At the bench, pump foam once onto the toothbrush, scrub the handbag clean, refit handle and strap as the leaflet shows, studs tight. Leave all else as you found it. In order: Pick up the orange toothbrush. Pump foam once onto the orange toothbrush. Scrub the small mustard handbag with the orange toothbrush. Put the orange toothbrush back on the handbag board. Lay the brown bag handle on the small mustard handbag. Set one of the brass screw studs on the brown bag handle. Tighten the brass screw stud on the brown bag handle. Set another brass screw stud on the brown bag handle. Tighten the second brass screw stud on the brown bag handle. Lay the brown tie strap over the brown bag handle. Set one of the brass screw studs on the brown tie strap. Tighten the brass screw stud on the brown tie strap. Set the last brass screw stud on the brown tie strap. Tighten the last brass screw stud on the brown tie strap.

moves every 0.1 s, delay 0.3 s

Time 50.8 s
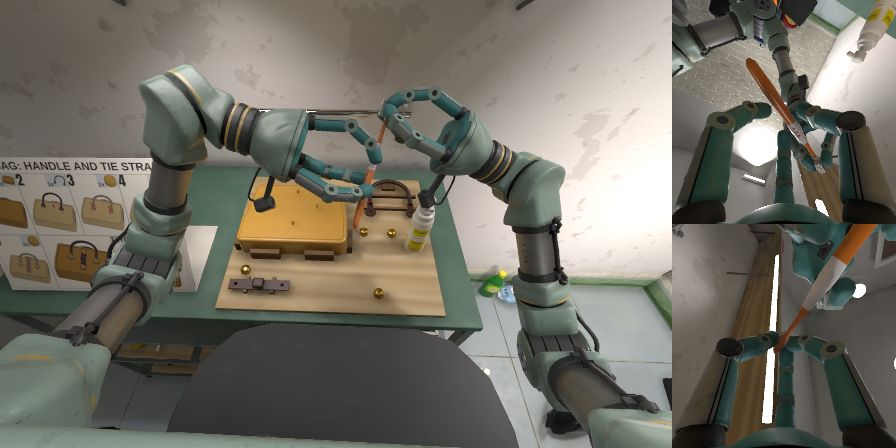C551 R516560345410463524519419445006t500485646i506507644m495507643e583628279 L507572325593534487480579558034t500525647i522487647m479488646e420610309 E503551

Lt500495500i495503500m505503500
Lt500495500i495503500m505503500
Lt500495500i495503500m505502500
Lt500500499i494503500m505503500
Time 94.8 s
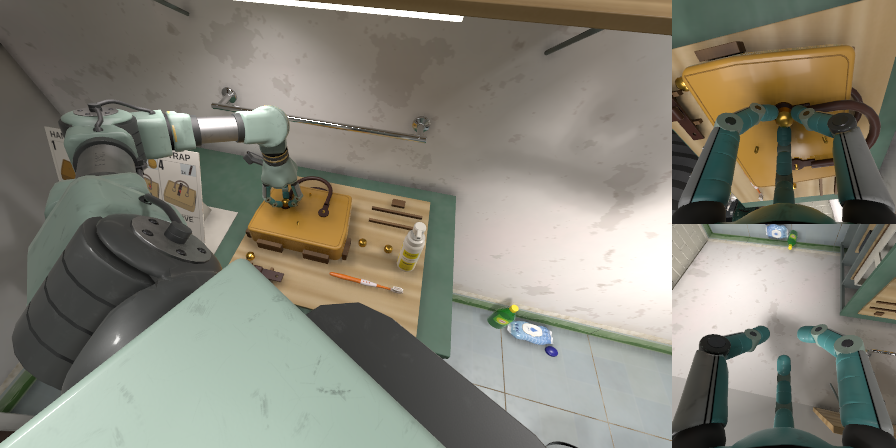C553 R629567267531579553424487564037t500473647i523513646m477513646e629556178 L464650386500600501517499599018t500518647i516492647m486492646e409571346 E542553

L500499498500532500500
L500498498500513500500
hold
Li492505496m506503497
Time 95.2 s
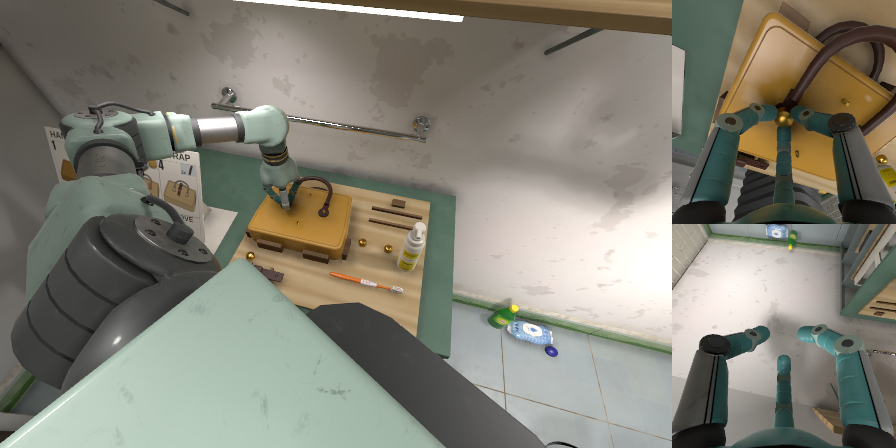C553 R629567267531579553424487564037t500473647i523513646m477513646e629556178 L464651386500600500578500563018t500518646i516492647m486492646e408572346 E542553

hold
Lt500497499i496503498m503502499
Lt500501500i500500501m501500500
L500497499500496500500t500502500i501499500m499499500
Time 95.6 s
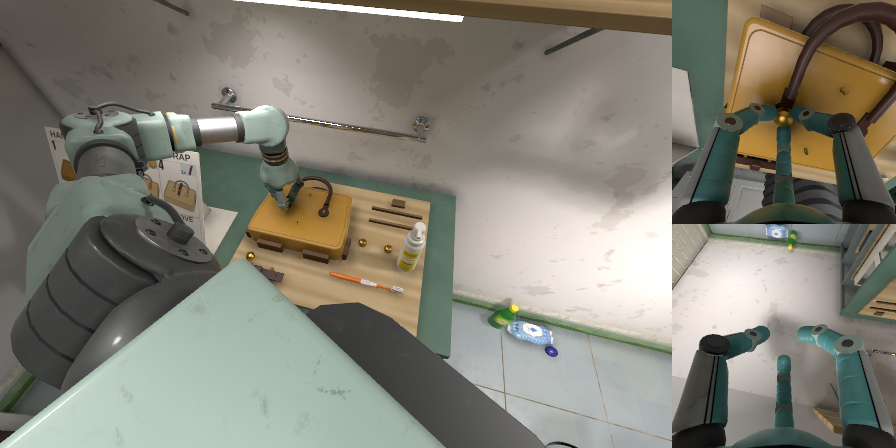C553 R629567267531579553424487564037t500473647i523513646m477513646e629556178 L464650386500600500585500553018t500517646i516492647m486492646e409572346 E542553

L500495499500488500500t500503500i502499500m498499500
L500494500500473500500i502499499m497499500
L500494500500453500500t500501500m498499500
L500496500500438500500m498499500
L499497499500428500500i500499500
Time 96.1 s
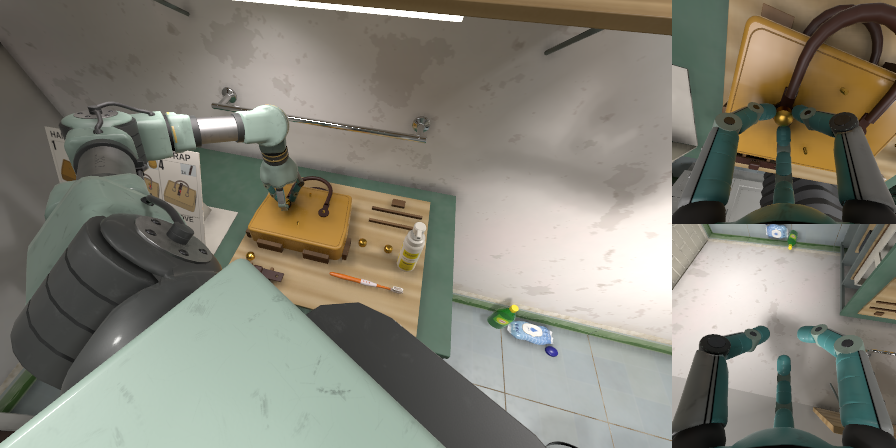C553 R629567267531579553424487564037t500473647i523513646m477513646e629556178 L464650386500600500583500556022t500520647i518491647m485491646e409572346 E542553

L499498499500425500500
L499498499500424500500m499499500
L499499499500424500500
L499499499500423500500t500501500
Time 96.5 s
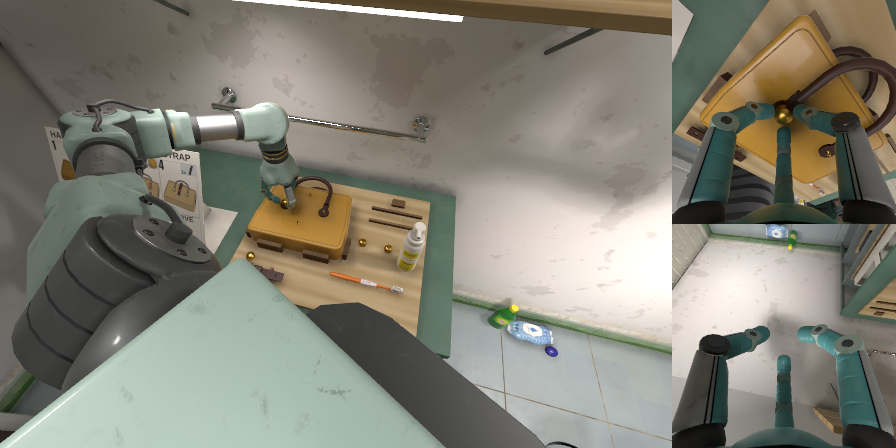C553 R629567267531579553424487564037t500473647i523513646m477513646e629556178 L464649386500600500530500595026t500521647i519490647m483490646e408571346 E542553

L499499499500423500500
L500498498500423500500
L500498498500424500500
L500498498500424500500
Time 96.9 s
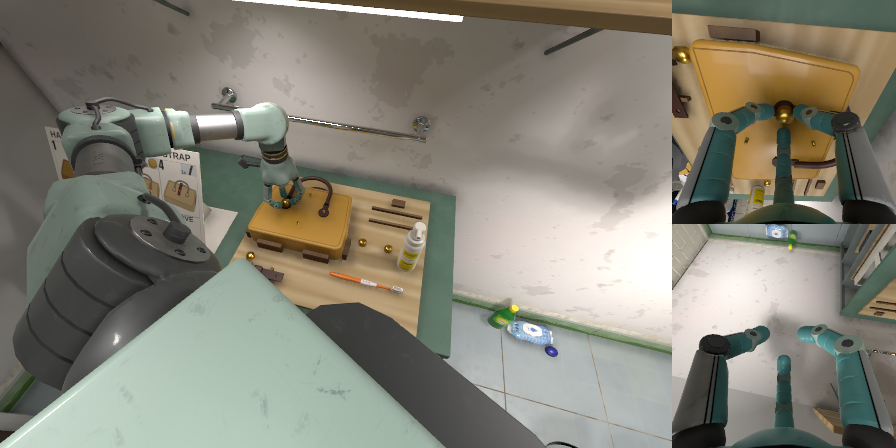C553 R629567267531579553424487564037t500473647i523513646m477513646e629556178 L464649386500600500459500591026t500521647i519489647m482489646e408570346 E542553

L500499499500424500500
L500499499500423500500
L500499499500423500500
L500499499500423500500
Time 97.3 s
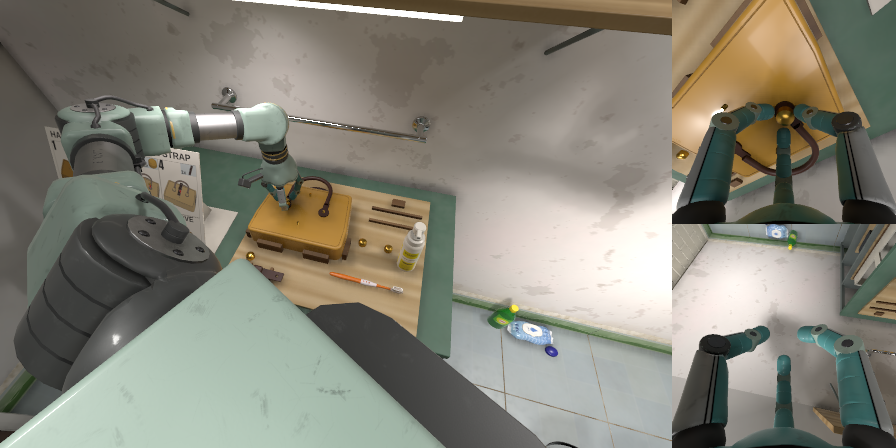C553 R629567267531579553424487564037t500473647i523513646m477513646e629556178 L464649386500600500405500531027t500522647i519489647m482489646e408569347 E542553

L500498499500424500500
L500498499500424500500
L500498498500424500500
L500499499500423500500
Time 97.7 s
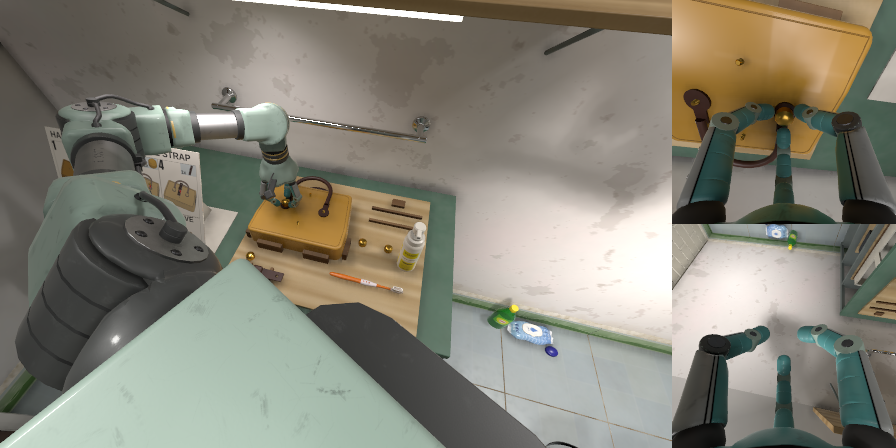C553 R629567267531579553424487564037t500473647i523513646m477513646e629556178 L464649386500600500419500442027t500522647i519489647m482489646e409569347 E542553

L500499499500423500500
L500499499500423500500
L500499499500424500500
L500498499501424500500
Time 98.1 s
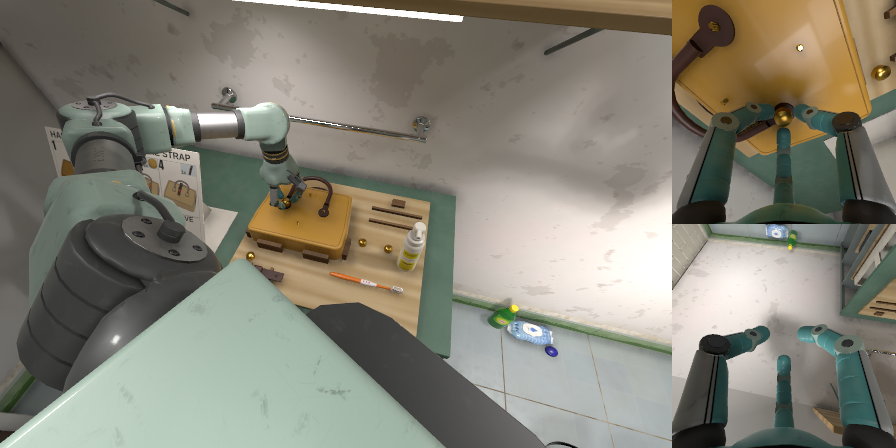C553 R629567267531579553424487564037t500473647i523513646m477513646e629556178 L464649386499600500488500401027t500522647i519489647m482489646e409569347 E542553

L500500499501432500500
L500502499501446500500
L500504499500465500500
L500502499500481500500
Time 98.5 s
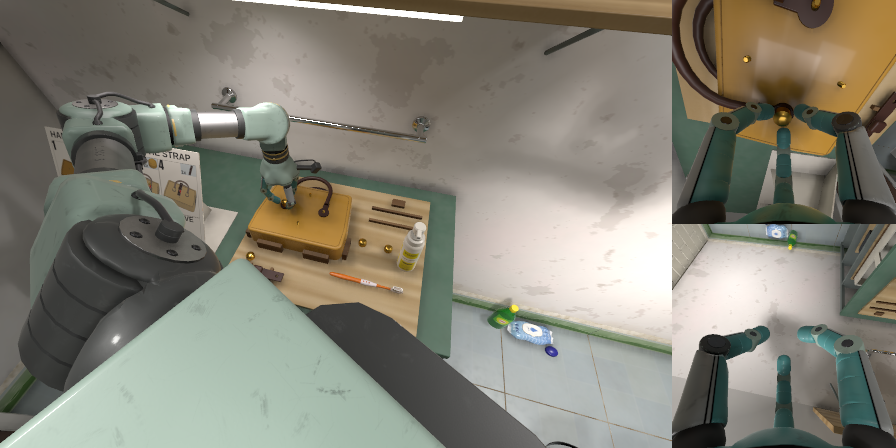C553 R629567267531579553424487564037t500473647i523513646m477513646e629556178 L464649386500600499565500424027t500522647i519489647m482489646e409568347 E542553

hold
L499499499
hold
hold
